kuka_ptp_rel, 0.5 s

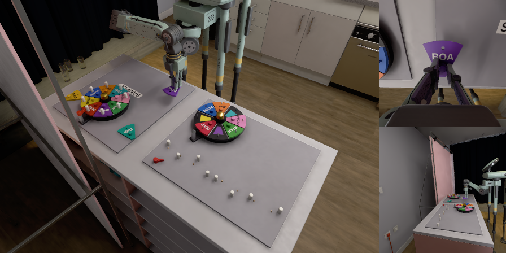R joints 47 111 -63 131 123 -95 89, 502 134 104, 0 0 -100, 2 -100 0, 15. Torso joints 601. Base. Camera 1250 801 855, -54 -43 -72, -61 79 -1

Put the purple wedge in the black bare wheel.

PTP_REL {A1 -21.55, A2 2.47, A3 -7.13, A4 -15.64, A5 -3.61, A6 -1.32, A7 -4.98}
GRIP(0.4)
